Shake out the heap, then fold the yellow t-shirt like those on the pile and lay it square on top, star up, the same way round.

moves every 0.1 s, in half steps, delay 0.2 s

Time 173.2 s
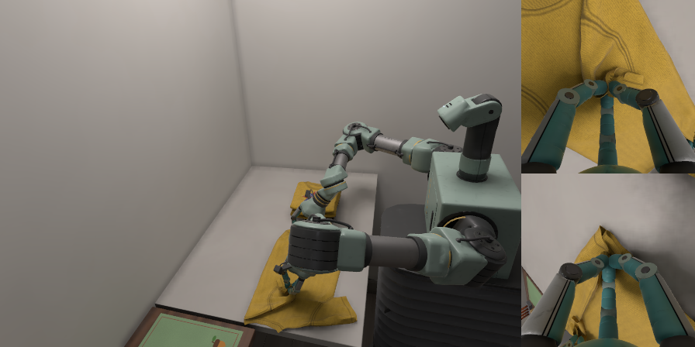C529 R518706515443582503576555466000t500493648i507505648m493505648e585642573 L507705446465593511419464546001t500508648i508495647m494495648e519610381

hold
L502498499
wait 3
R499498498 L500498500
R497498499
L500498500
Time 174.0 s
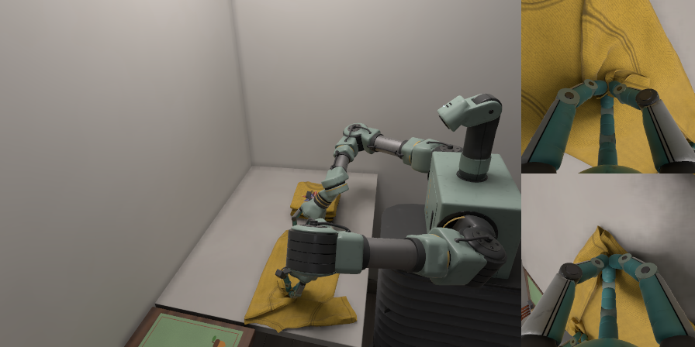C529 R518707515441581503575556466000t500493648i507505648m493505648e585643573 L508707446465593511419464545001t500508648i508495647m494495648e518613382

L500498500
hold
hold
hold
hold
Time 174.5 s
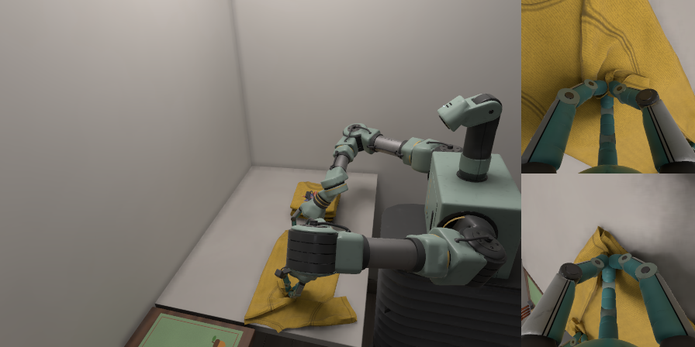C529 R517707515441581503575556466000t500493648i507505648m493505648e585643573 L507707446465593511419464545001t500508648i508495647m494495648e518613382

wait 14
R502496499501500497500t500533476i465479466m537478465 L502496499t500469477i465520467m537523463
Rt500520486i477486480m524485479 L504496498t500482487i477513481m524515479
R502494499500500496500t500498495i498498494m502498494 L504494498499500498500t500504496i500500495m500501494
R504494498500500496500t500485499i511506499m488506499 L504494498498500496500t500517499i513492499m485493498
R504492500500500494500t500483500i513507500m486507500 L504492498500500496500t500519500i515490500m483491499
R506492500500500494500t500486501i513507502m486507502 L506494498500500496500i515491502m484491501
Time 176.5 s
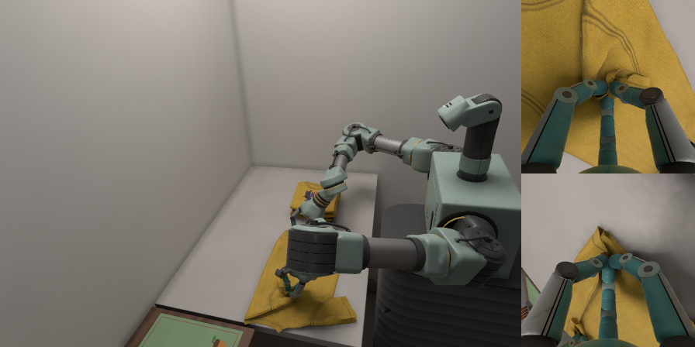C529 R517707515443582503577555466003t500491646i508505646m492505646e585643573 L508707446465593511418464546004t500510645i509496645m492495646e518613382

R504490500500500494500t500496500i506503501m494503501 L506494498t500505500i506496501m493496501
R504490498500500494500i501501500m499501500 L506494498498500496500t500499500i501499501m499500501
R504492498501498493500m501500500 L504492500498500496500t500496499i496502499m504503499
R504494498t500501500 L504492500498500496500t500491497i489507495m511507495
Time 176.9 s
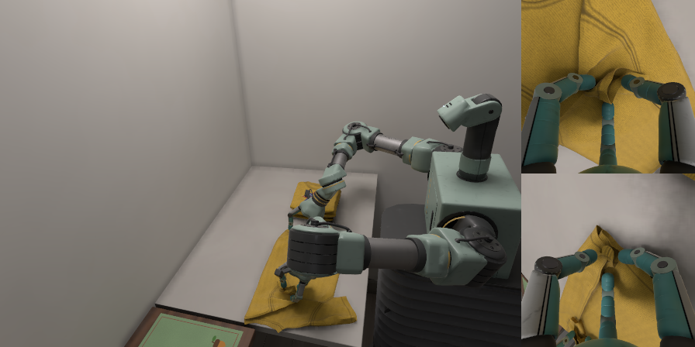C529 R518706515446584503579552466031t500476647i521512647m479512647e585641572 L508706446468594511418466546039t500527646i523486646m476486646e519612381

R504494498500500496500 Lt500487495i483510492m517510492
R504494498500500496500 L504494498499500498500t500503502i503498502m497498502
R502494499 L504496498499500498500
hold
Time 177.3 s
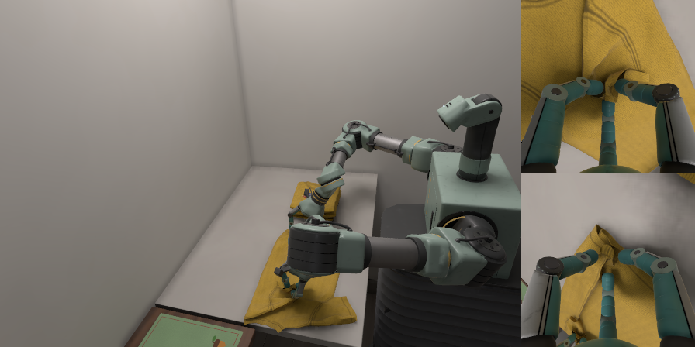C529 R518706515449586503580549466030t500477647i520512647m480512647e584640572 L509705446470595510417468546013t500516643i511494641m489494641e519611381

hold
Lt500501500
hold
hold
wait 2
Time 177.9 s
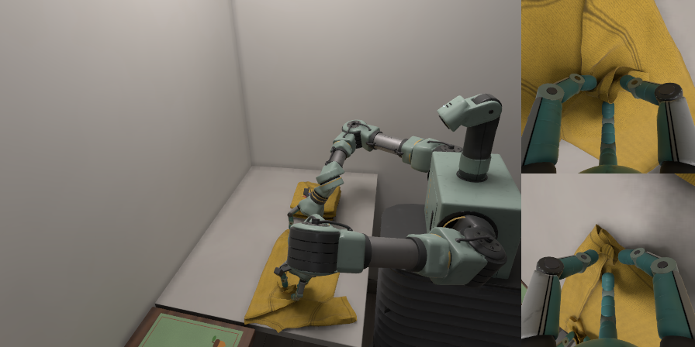C529 R518705515450587503581548467030t500477647i520512647m480512647e584639572 L509705446470595510417469546035t500526647i522487647m478488647e519611381

R512484497498500490500t500493500i506503500m494503500 L512486493500496494500t500506500i506497500m494496500
R522470495499502481500t500489500i509505500m491505500 L525472487496494486500t500515500i513493500m487492500
R532458493496502471500 L533460482496490480500t500514500i513493500m487493500
R539454490498500468500m495503500 L534456477495488478500m491495500
R543452488498500468500 L527452476496482480500
R545452488498498475500 L518448475497474484500
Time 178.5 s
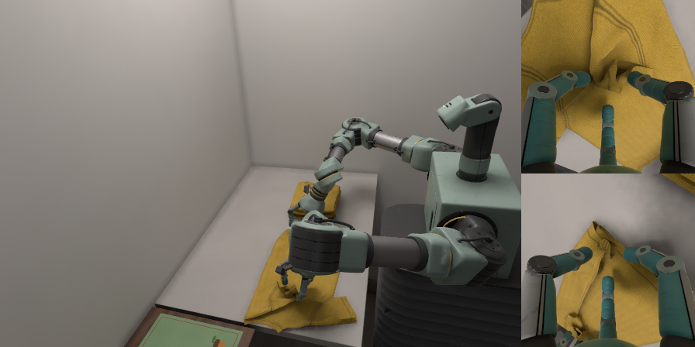C529 R520703515456590503584542466044t500469647i526515647m474515647e583635571 L511703444475596508414474544054t500536647i530483647m470483647e520609379

R549454488499498477500 L512446473499468487500
R552454489500498478500 L508444468499462487500e521472467
R552452489500498478500 L506442463499462487500
R553454486500498480500 L502442458500460489500
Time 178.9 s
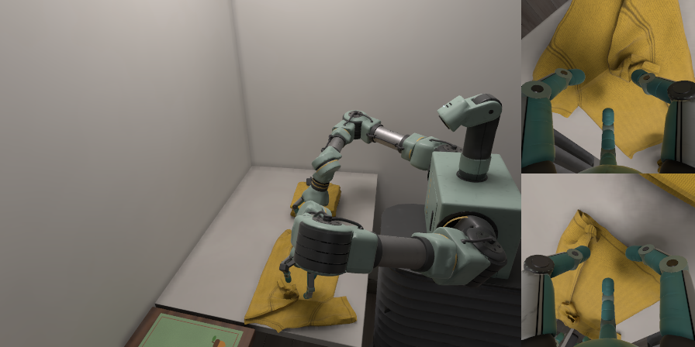C529 R529694513473596501590526466051t500466647i529517647m471517647e583628571 L516694440485599504406485532067t500541647i536480647m464479647e523604374

R552456484499498481500 L498442453500462489500
R552460484499498481500 L494444450500462489500
R550462485499498481500 L490444450500464489500
R549466488499498481500e501472491 L489446448500466489500
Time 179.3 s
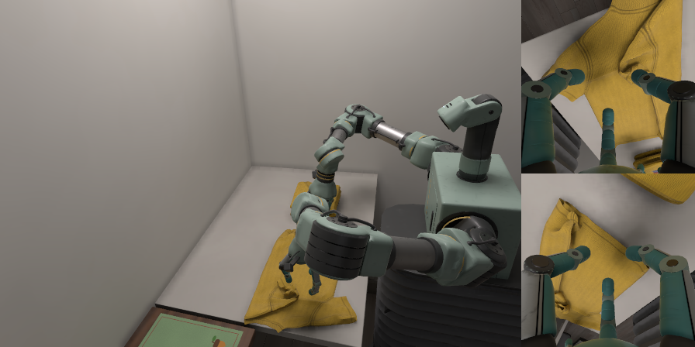C529 R538687511485599501593515467051t500466647i529517647m471517647e584622570 L516684433492600501401491509067t500541647i536480647m464479647e528600366

R545468488499498483500 L487450449499468492500
R541472489500498485500 L489456453499472492500
R529482492 L491468469
L498482486498490496500
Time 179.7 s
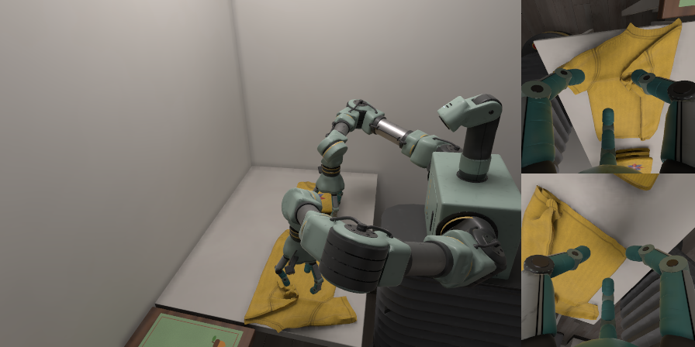C529 R547681509496600500595504468051t500466647i529517647m471517647e585617569 L514675424498600501401498488067t500541647i536480647m464479647e533598357

R506496500
L503498501
hold
L501500502t500495500i496502500m504502500
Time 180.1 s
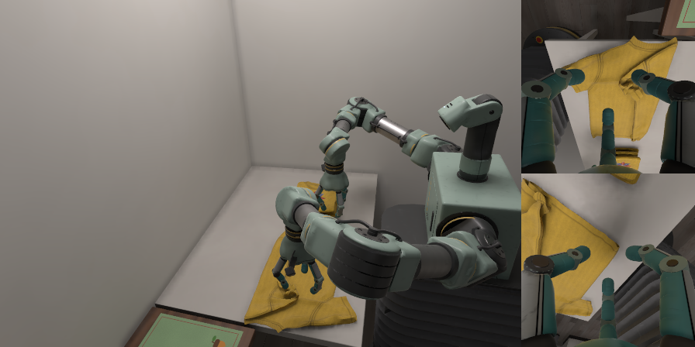C529 R550679508500600500595500468051t500466647i529517647m471517647e585616569 L513671420500600500402500479067t500541647i536480647m464479647e535597355

L490502513t500488500i489506500m511506500
R502498499 L477506527501498502500t500487500
L467510540501494502500t500487500i489506500m511506500
L463514546501492502500t500487500i489506500m511506500
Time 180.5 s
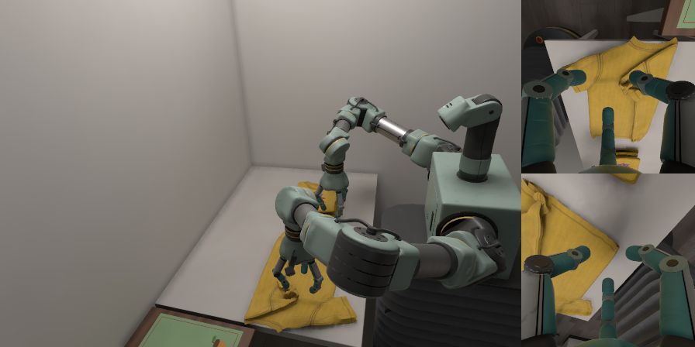C529 R550679508500600500595500468051t500466647i529517647m471517647e585616569 L513672420500600500402500479058t500536647i532482647m468481647e534597355

L463518546500492500500t500494500i489506500m511506500
L463522546500492500500t500494500i495503500m505503500
L463526546500492500500t500498499i498501499m501501499
L465528545501492502500t500493498i494504497m506504497
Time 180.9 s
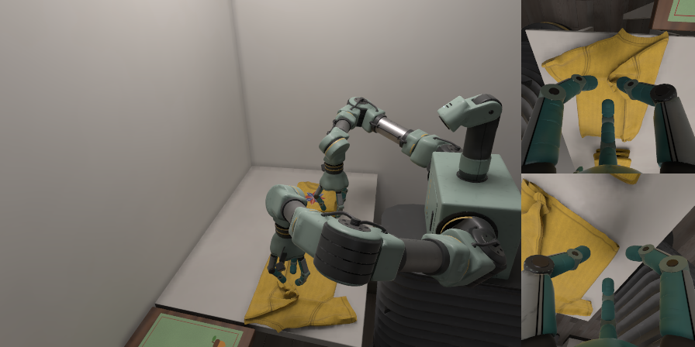C529 R550679508500600500595500468051t500466647i529517647m471517647e585616569 L506674428500600500403500476027t500520647i519489647m481489647e530598363

L467532544501492502500t500498500i498501500m502501500e474518557
L469534544501492502500t500496499i495503498m505503498
L471538540501492502500t500493497i490506495m510506495
L474538537501492502500t500502501i501499501m499500501
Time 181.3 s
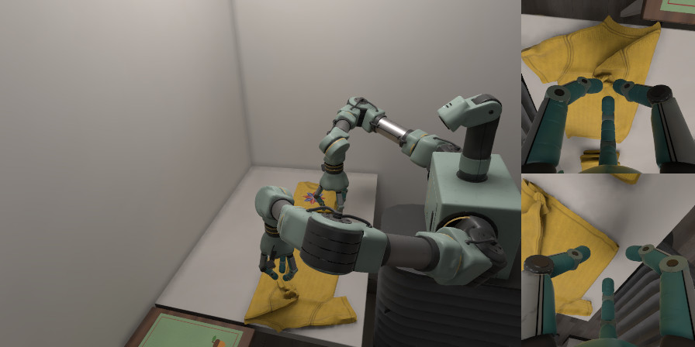C529 R550679508500600500595500468051t500466647i529517647m471517647e585616569 L500679435500600500404500471016t500515646i514492646m486492645e525601372

L477540534501492502500
L481542532500492500500t500505502
L484542529500492500500
L487542525501492502500
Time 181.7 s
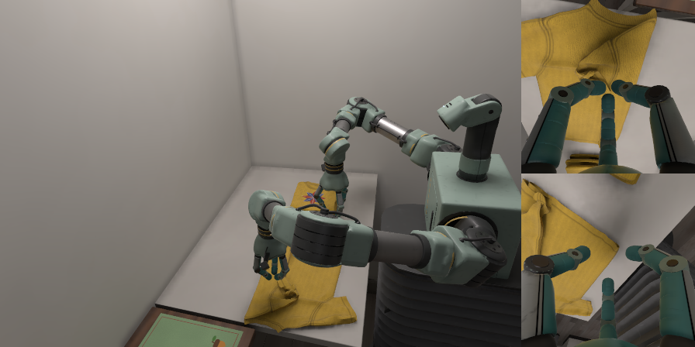C529 R550679508500600500595500468051t500466647i529517647m471517647e585616569 L495686442500600500406500467013t500515646i512493646m488493645e521605380

L490544522
L493546520
L496548517
L497548514
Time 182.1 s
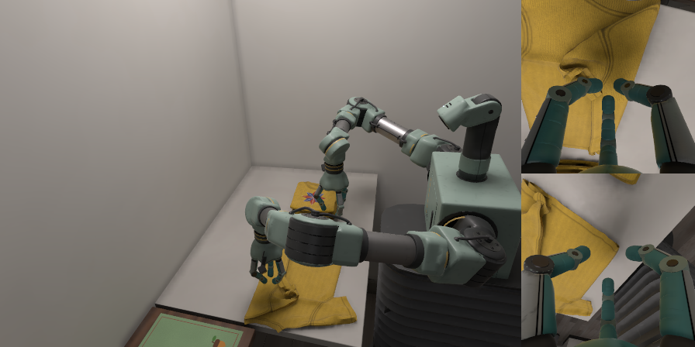C529 R550679508500600500595500468051t500466647i529517647m471517647e585616569 L492694447500600500407500462017t500517647i514491647m486492647e518611386

L498548510
L499544509
L502530506
hold
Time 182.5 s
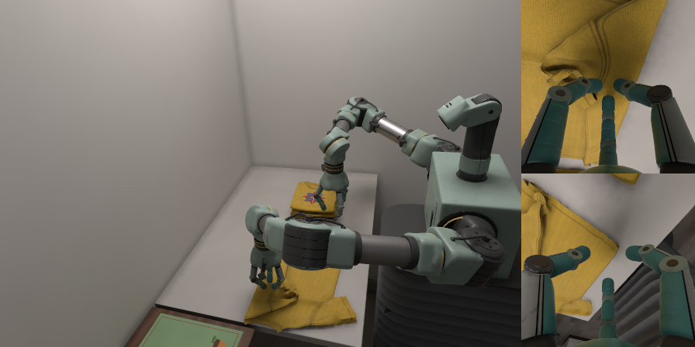C529 R550679508500600500595500468051t500466647i529517647m471517647e585616569 L491703450499600500407499462017t500517647i514491647m486492647e516616390

hold
hold
hold
hold
L514496503
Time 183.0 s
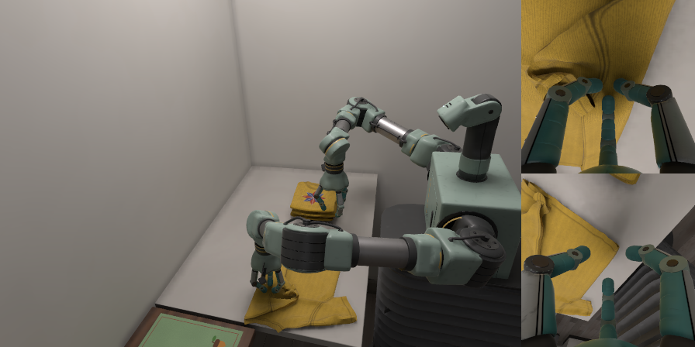C529 R550679508500600500595500468051t500466647i529517647m471517647e585616569 L491707451499600500407499462017t500517647i514491647m486492647e516619391

L529496507502498499500
L540496513
L545496514
L548494516499500498500
L551494518
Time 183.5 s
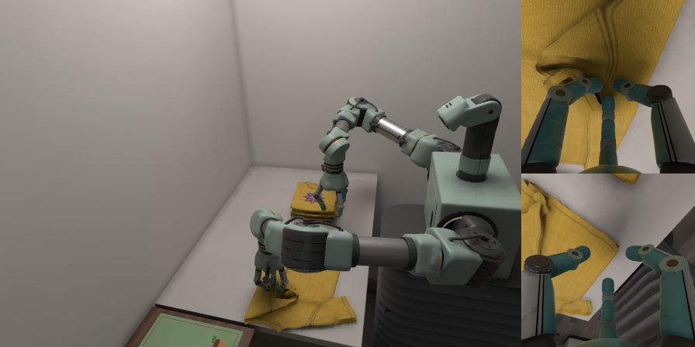C529 R550679508500600500595500468051t500466647i529517647m471517647e585616569 L494707452500600500408500461017t500517647i514491647m486492647e516619391

L556492520
L559490521
L561488522
L556484520
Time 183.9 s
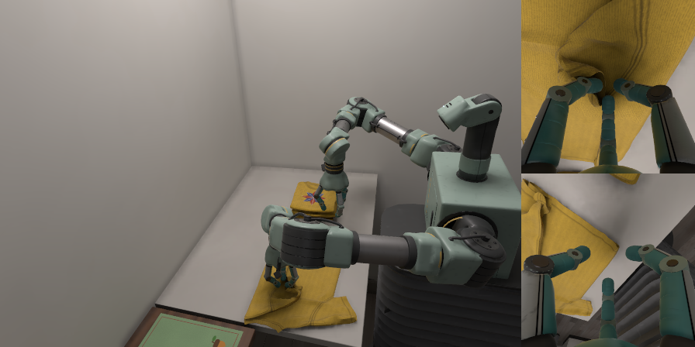C529 R550679508500600500595500468051t500466647i529517647m471517647e585616569 L502706455500600500408500461017t500517647i514491647m486492647e516617392

L544478512502498499500
L529468501502494499500
L515452489500492500500e510468487
L505440481500490500500e514460481
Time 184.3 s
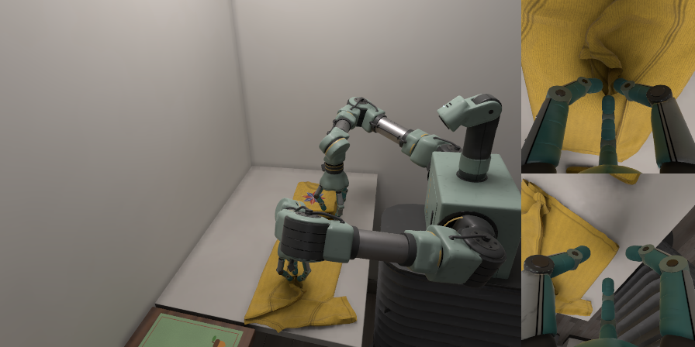C529 R550679508500600500595500468051t500466647i529517647m471517647e585616569 L512704459500600500408500461017t500517647i514491647m486492647e517615395

L501444476501488502500
L496458471502488504500
L491472469502488506500
L486478467503488507500
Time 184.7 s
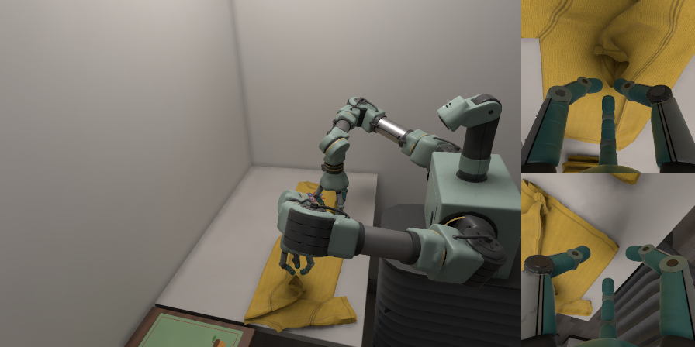C529 R550679508500600500595500468051t500466647i529517647m471517647e585616569 L513696456500600501410500456017t500517647i514491647m486492647e519609391

L483482464506486508500
L479486461506486508500
L476488458504488509500
L472488455504488509500
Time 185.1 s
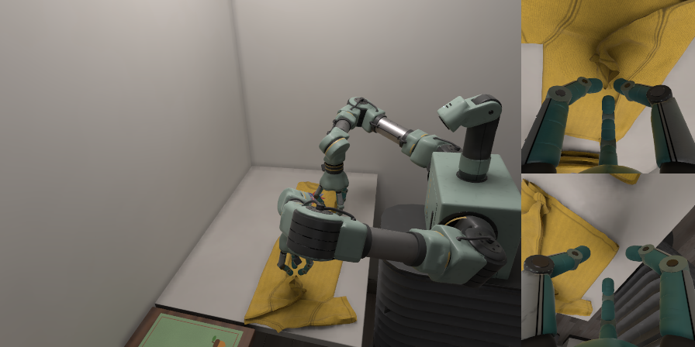C529 R550679508500600500595500468051t500466647i529517647m471517647e585616569 L511692451496600502414498449017t500517647i514491647m486492647e520606385

L469488452504488509500
L466490451504488509500
L464492450504488509500
L464494450504490509500
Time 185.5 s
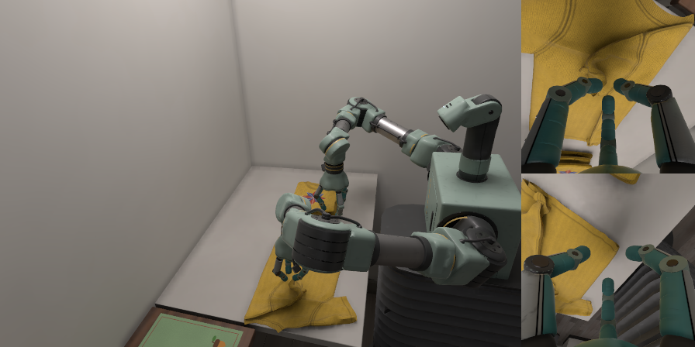C529 R550679508500600500595500468051t500466647i529517647m471517647e585616569 L506690444490599505418495443017t500517647i514491647m486492647e522605376

L461494449503490507500
L459496450503490507500
L460496452503490507500e511504465
L462498455503492507500
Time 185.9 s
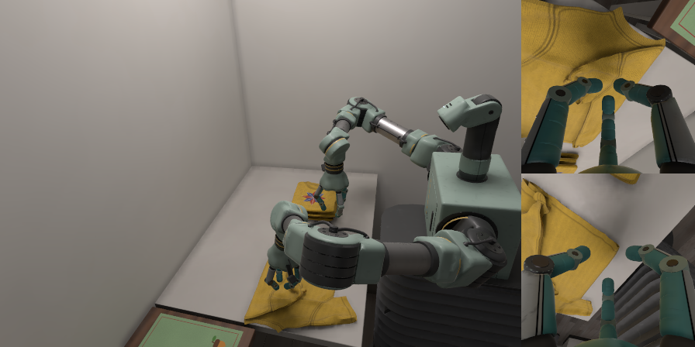C529 R550679508500600500595500468051t500466647i529517647m471517647e585616569 L499689435485599506422492438017t500517647i514491647m486492647e524606367

L474496470502494506500
hold
hold
hold
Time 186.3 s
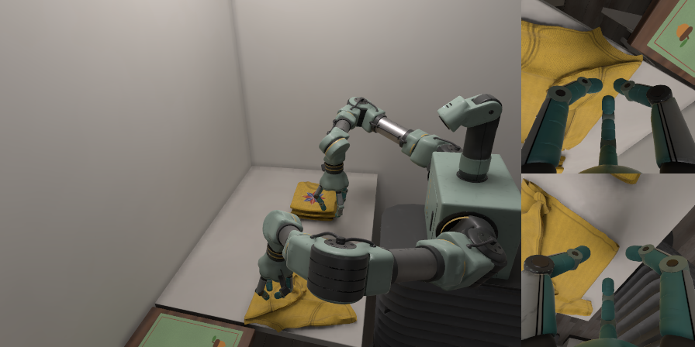C529 R550679508500600500595500468051t500466647i529517647m471517647e585616569 L492689427481598507426490434017t500517647i514491647m486492647e527607361

hold
hold
hold
L504496500
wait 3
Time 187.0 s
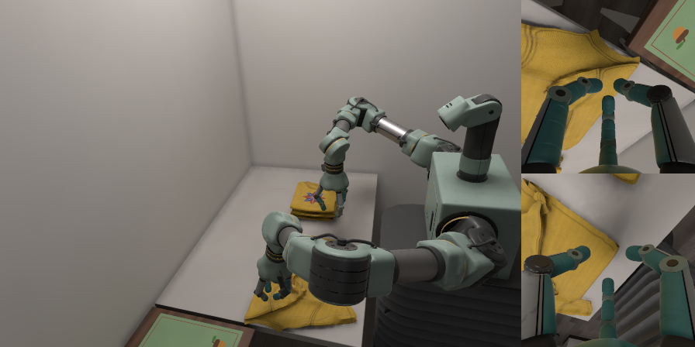C529 R550679508500600500595500468051t500466647i529517647m471517647e585616569 L492689427480598507426490433017t500517647i514491647m486492647e527607360

L505510496t500496500i496502500m504502500
L509524492t500495500i496503500e492526497
L512538488t500495500i495503500m505502500e491538489
L512542488498500501500t500497499i496503498m505502498e489544489
L509546490t500491495i488507493m512507493e489540494
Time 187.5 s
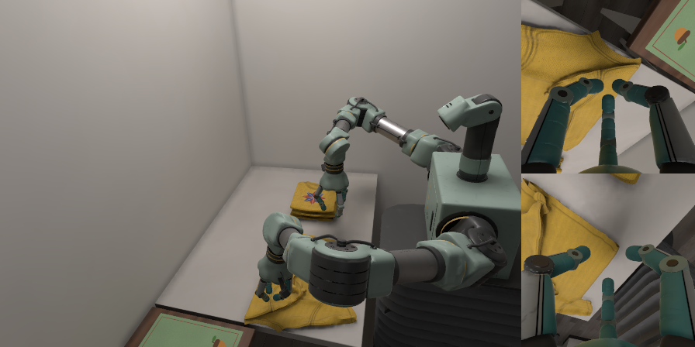C529 R550679508500600500595500468051t500466647i529517647m471517647e585616569 L493690426480598507426490433012t500514647i512493647m488493647e526608360

L508548492t500497499i496502498m504502498e488534503
L503546497t500494498i492504496m507504496
L501546497t500500501i499500500m501500500
L498542501
